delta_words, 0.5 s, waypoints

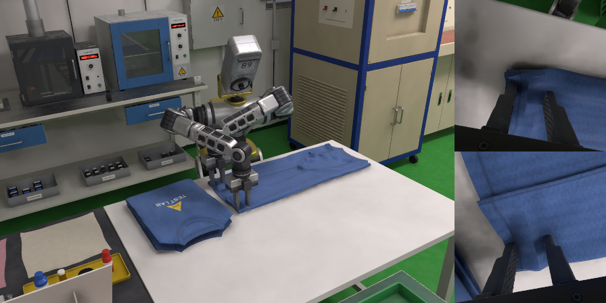R 26 838 1303, 0 100 -1, 88 0 47, 33. L -68 838 1474, 0 100 0, 87 0 48, 33. Base. Camera 854, -1 43 90, 100 3 0

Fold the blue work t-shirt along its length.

R right 4 down 4 away 3 tipaway 0 close 9 L right 5 down 3 away 2 tipaway 0 close 8 B500500500
